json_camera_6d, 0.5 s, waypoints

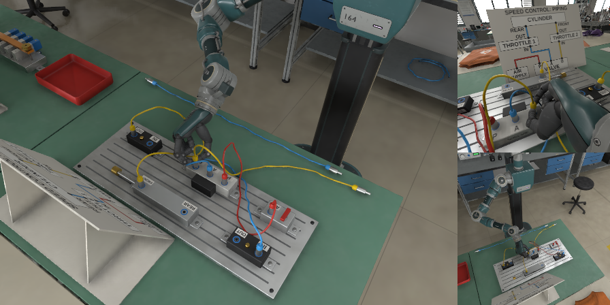R -84 29 937, 17 97 14, -93 21 -30, 3, tips 18 33 107, 19 57 109, 7 45 63, -10 43 56, -22 42 51. Base. Camera 782, 3 -66 -75
{"arm": {"position": [-0.084, 0.029, 0.937], "rotation": [0.325, 0.083, -0.942, -0.930, 0.207, -0.303], "gripper": 0.003, "thumb": [0.018, 0.033, 0.107], "index": [0.019, 0.057, 0.109], "middle": [0.007, 0.045, 0.063], "ring": [-0.010, 0.043, 0.056], "little": [-0.022, 0.042, 0.051]}, "base": [0.000, 0.000, 0.000]}

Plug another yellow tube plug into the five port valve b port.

{"arm": {"position": [-0.085, 0.042, 0.958], "rotation": [0.352, 0.081, -0.933, -0.925, 0.184, -0.333], "gripper": 0.000, "thumb": [0.021, 0.060, 0.088], "index": [0.024, 0.033, 0.090], "middle": [0.007, 0.045, 0.062], "ring": [-0.010, 0.043, 0.057], "little": [-0.021, 0.041, 0.051]}, "base": [0.000, 0.000, -0.001]}
